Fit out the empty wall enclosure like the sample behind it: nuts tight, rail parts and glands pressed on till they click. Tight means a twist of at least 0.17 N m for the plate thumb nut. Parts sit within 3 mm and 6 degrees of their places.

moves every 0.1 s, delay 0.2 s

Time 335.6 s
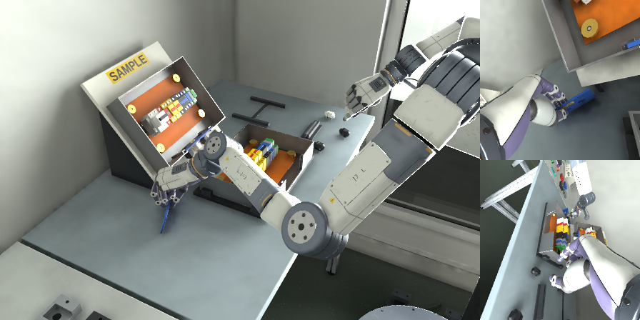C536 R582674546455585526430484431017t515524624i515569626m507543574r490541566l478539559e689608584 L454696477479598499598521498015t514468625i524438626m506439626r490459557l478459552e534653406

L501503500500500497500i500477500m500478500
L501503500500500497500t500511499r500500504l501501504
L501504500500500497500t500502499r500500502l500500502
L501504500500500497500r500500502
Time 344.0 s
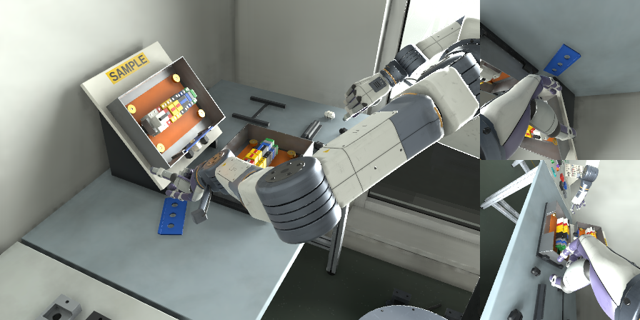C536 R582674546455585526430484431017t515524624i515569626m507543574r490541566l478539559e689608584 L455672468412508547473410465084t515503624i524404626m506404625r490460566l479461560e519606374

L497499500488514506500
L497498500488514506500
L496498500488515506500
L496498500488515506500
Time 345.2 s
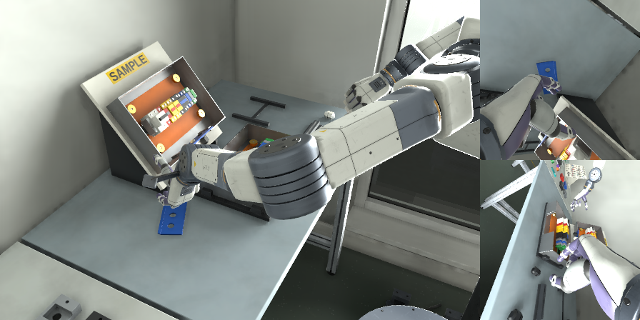C536 R582674546455585526430484431017t515524624i515569626m507543574r490541566l478539559e689608584 L452671470445521581492402519084t515503624i524404626m506404625r490460566l479461560e516598377

Lt530481500i501484495m500491500r500501505l500500501
Lt553453488i502471487m500474497r499493532l500500514
Lt550430469i502464478m499461490r494453553l493478540
Lt517421455i502470477m499458479r494408532l483435536
Lt486438460m499472481r494411499l481424511
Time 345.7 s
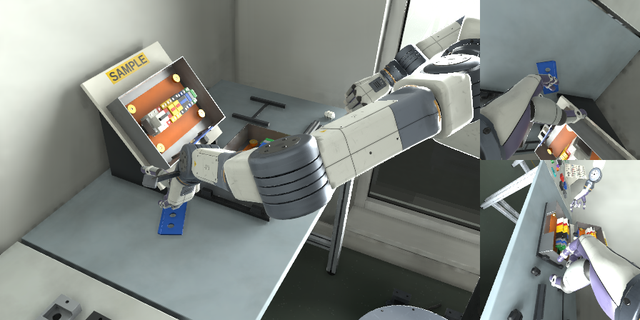C536 R582674546455585526430484431017t515524624i515569626m507543574r490541566l478539559e689608584 L452671470445521581492402519068t570458613i526374612m506376622r489449604l479459580e516598377

Lt479466478m499487489l488447487
Lt490490493m499495495l497481488
Lt494497499r499492491l500492493
Li498503504m500506506r502506506l502500501
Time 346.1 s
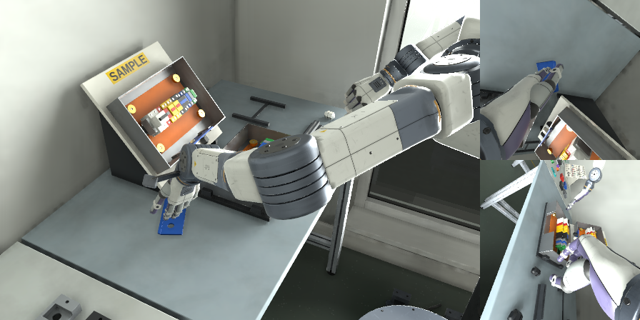C536 R582674546455585526430484431017t515524624i515569626m507543574r490541566l478539559e689608584 L452671470445521581492402519030t560398574i527357597m504349604r483362604l460385592e516598377

Lr502506506l502500501
Li498504505m500507506l501500500
Li499506506m500507506r501507505
Li500506506m500507506
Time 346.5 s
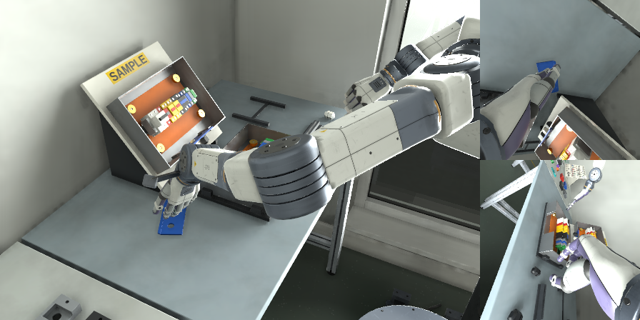C536 R582674546455585526430484431017t515524624i515569626m507543574r490541566l478539559e689608584 L452671470445521581492402519024t555396574i525360601m504354609r485365608l462381590e516598377

Li500506505m500507505r500506504
Li500506505m500507505r500504503
Li499505504m500508505r500504502
Lm500508505
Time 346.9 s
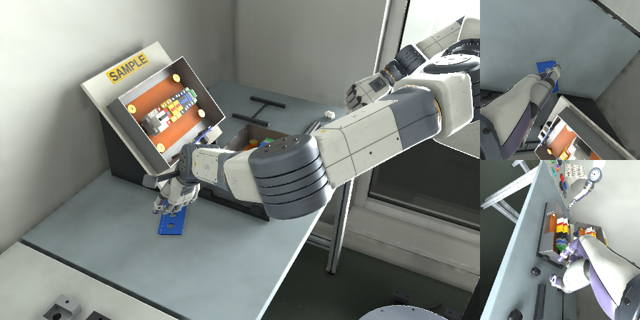C536 R582674546455585526430484431017t515524624i515569626m507543574r490541566l478539559e689608584 L452671470445521581492402519016t555397574i525368609m504364616r485373613l462381589e516598377

Li500502502m500508504
Lm500508504
Lm500507503
Lm500505502
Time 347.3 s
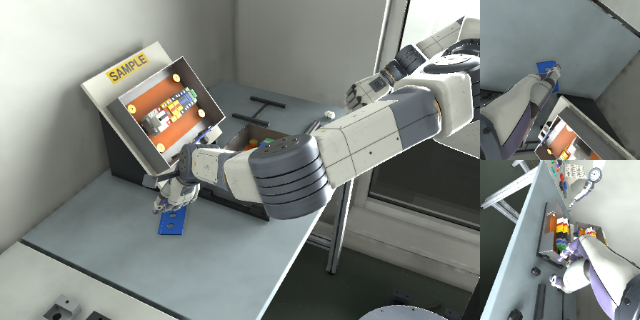C536 R582674546455585526430484431017t515524624i515569626m507543574r490541566l478539559e689608584 L452671470445521581492402519010t555397574i524371611m504373622r485375614l462381589e516598377

L500509501498501501500i500499499m500504501
L500525502497503501500m500503501
L500533503497503501500m500503500
L499530501497502500500i500497498m500503500e493507514
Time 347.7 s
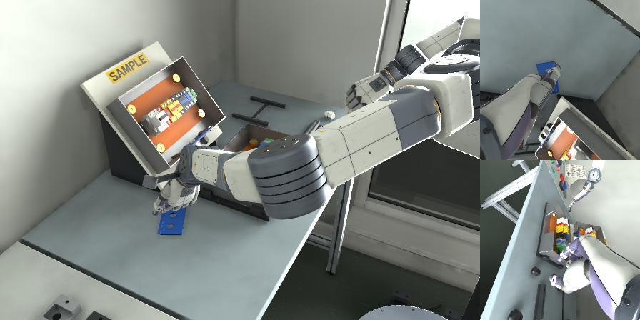C536 R582674546455585526430484431017t515524624i515569626m507543574r490541566l478539559e689608584 L453675470447522582493403522005t555397574i524373613m504380625r485375614l462381589e515599379

L499520501
L500512500m500503500
L501507499i499500500m500503500
Li500501500m500503500
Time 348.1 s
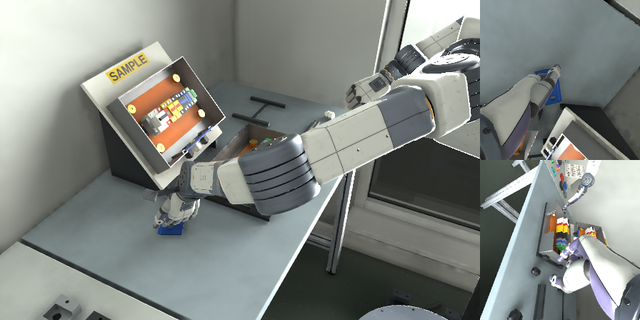C536 R582674546455585526430484431017t515524624i515569626m507543574r490541566l478539559e689607584 L452685471448524582494403524005t555397574i524370611m504383625r485375614l462381589e513601383

Lm500503500
Li500501501m500503500
Li500502502m500503500
L499501500i500501501
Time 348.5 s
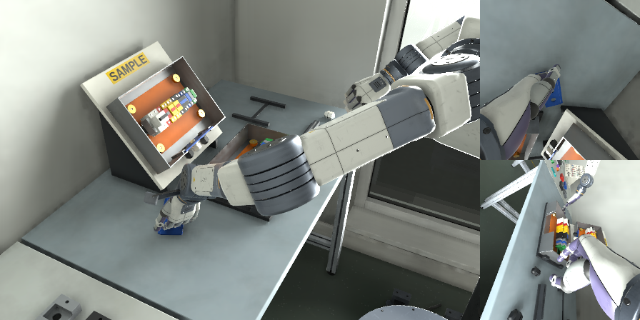C536 R582674546455585526430484431017t515524624i515569626m507543574r490541566l478539559e689608584 L452686471448524582494403524002t555397574i524371611m504388625r485375614l462381589e513602383

L497502500500501499500
L495503500
L494503500500501500500
L497504500
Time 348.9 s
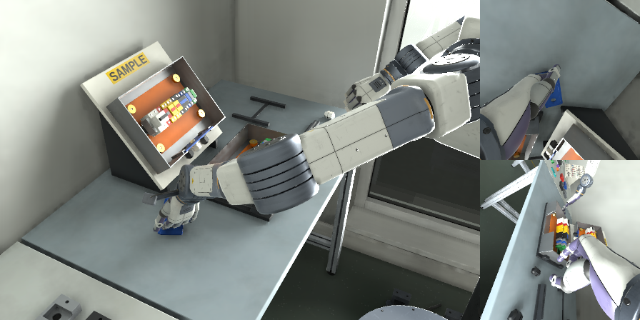C536 R582674546455585526430484431017t515524624i515569626m507543574r490541566l478539559e689608584 L451686471449524583493403524000t555397574i524372612m504390625r485375614l462381589e512602385

L499505500
L500507500i500498498
L499500500i501496497r500498500
Li501494495r501497499
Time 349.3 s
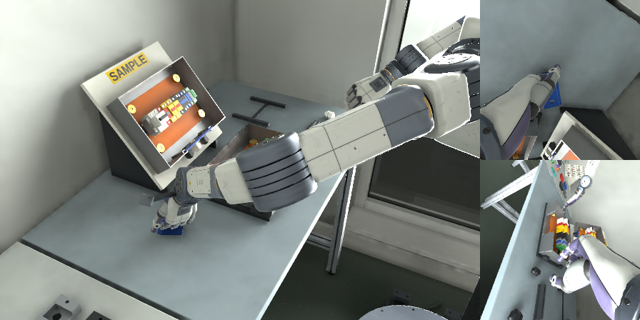C536 R582674546455585526430484431017t515524624i515569626m507543574r490541566l478539559e689607584 L451687470449524583493403525000t555397574i524375614m504390625r485377615l462381589e512603385

Li500495496r501496498
Li500498499r501497498
Li499503502
L500502499i499503502r500497498
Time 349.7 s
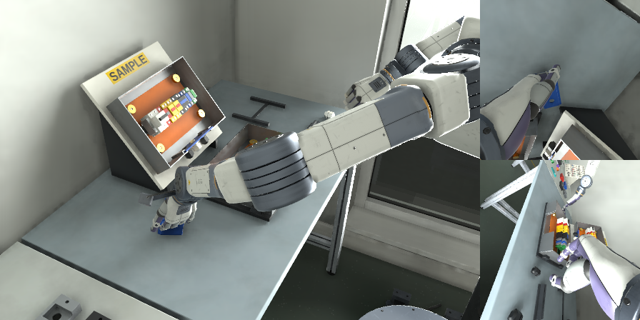C536 R582674546455585526430484431017t515524624i515569626m507543574r490541566l478539559e689608584 L450687471450525583493403524000t555396574i524372611m504390625r486375614l462381589e512602385

Lr499497498
L500503499r498497498
L500504499i500499500
L502504500r497498498
L504503502500501500500i501498498
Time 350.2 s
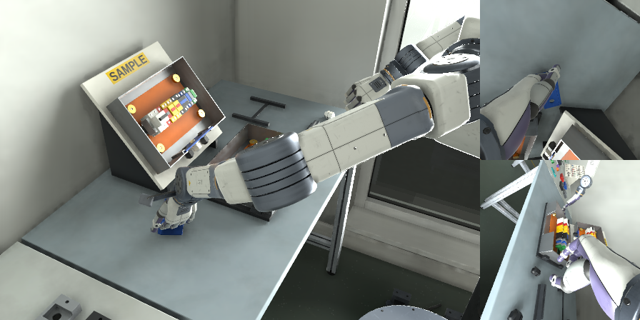C536 R582674546455585526430484431017t515524624i515569626m507543574r490541566l478539559e689608584 L450687471450524583493403524000t555396574i523375614m504390625r486376615l462381589e512602385

L505503503
L505502504i500497498r499495497
L505502505i499497498r500493496
L504502505500501500500i498497498r501493496
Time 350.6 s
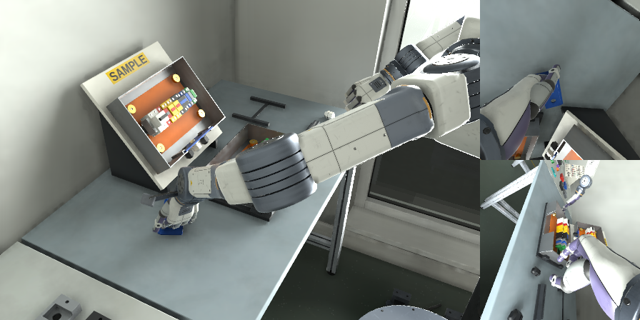C536 R582674546455585526430484431017t515524624i515569626m507543574r490541566l478539559e689608584 L452687472450524583494403525000t555396574i524375615m504390625r485377615l462381589e512603385

L503503503i498497498
Li498497498r499494496
Li499497498r497494496
Li500497498r494494496
